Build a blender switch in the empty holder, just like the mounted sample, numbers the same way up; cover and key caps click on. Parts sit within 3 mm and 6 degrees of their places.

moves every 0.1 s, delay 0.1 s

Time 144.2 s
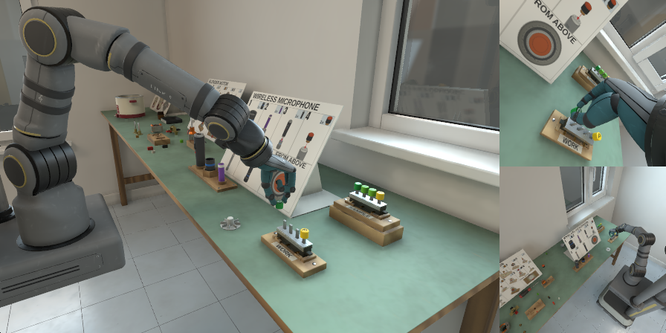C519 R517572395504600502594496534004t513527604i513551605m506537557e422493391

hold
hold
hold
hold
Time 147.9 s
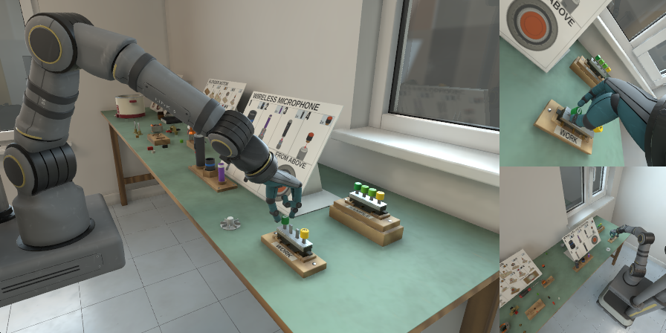C519 R518577393505600500592495538012t513521605i513556605m506536558e425495389

hold
R500493501m499500502
R499481502m499500502
R493469513501503500500
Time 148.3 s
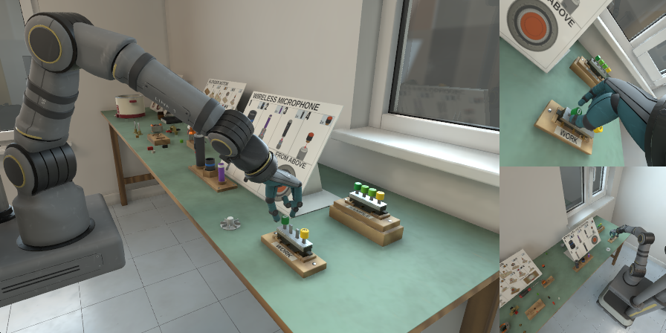C519 R518576393505600500592495538013t513521605i513557605m505537561e424494389

R482463530502508501500m500500502
R471463549504514502500t500499500i499501500
R464466562505518502500
R460471568507522502500i500501500
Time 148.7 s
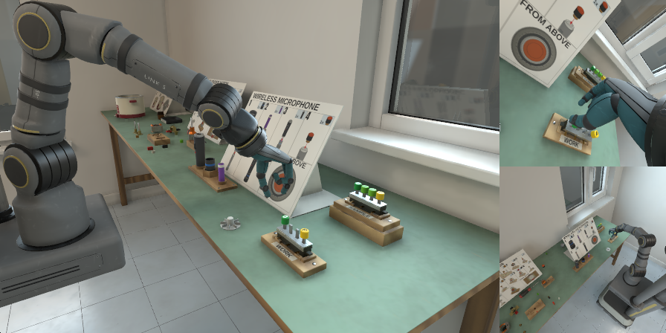C519 R511564406504600503596495527014t512521605i513558605m505537562e412489398

R459473569508524502500
R462477563509524501500
R469480552508521501500
R479486537506516500500
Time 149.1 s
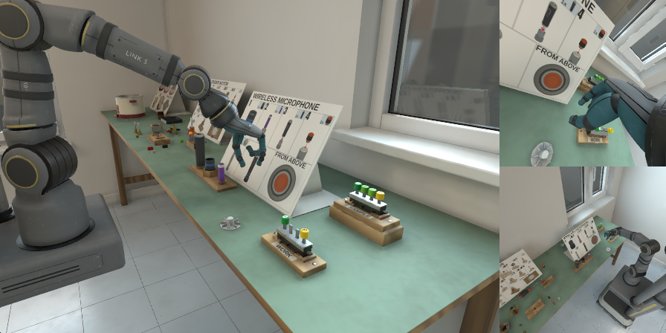C519 R498557426504599510600495502014t512521605i513558605m505537562e398486403

R489492521
hold
hold
R500500500
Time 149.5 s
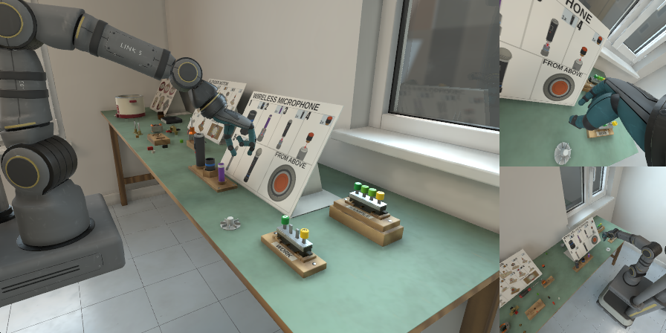C519 R495555432505599513600495494014t512521605i513558605m505537562e395486404

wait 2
B501505500
B504512500
B508521500
B511530501
